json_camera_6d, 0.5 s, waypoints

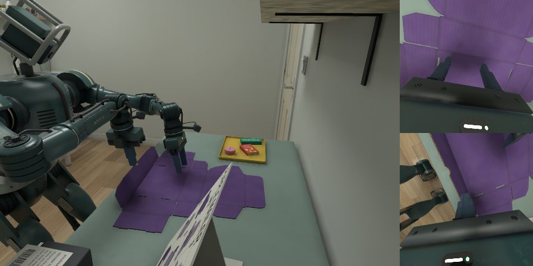R -225 95 910, 12 88 46, 95 3 -31, 0. L -68 124 1017, 19 95 24, -18 27 -94, 68. Base. Camera 523, 2 -94 -35
{"right": {"position": [-0.225, 0.095, 0.910], "rotation": [0.292, -0.473, 0.831, 0.949, 0.033, -0.314], "gripper": 0.000}, "left": {"position": [-0.068, 0.124, 1.017], "rotation": [0.966, -0.132, -0.223, -0.180, 0.274, -0.945], "gripper": 0.068}, "base": [0.000, 0.000, 0.000]}

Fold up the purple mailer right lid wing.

{"right": {"position": [-0.162, 0.111, 0.875], "rotation": [0.583, -0.493, 0.646, 0.775, 0.099, -0.623], "gripper": 0.001}, "left": {"position": [0.059, 0.128, 0.989], "rotation": [0.901, -0.388, -0.193, -0.177, 0.078, -0.981], "gripper": 0.001}, "base": [0.000, 0.000, 0.000]}
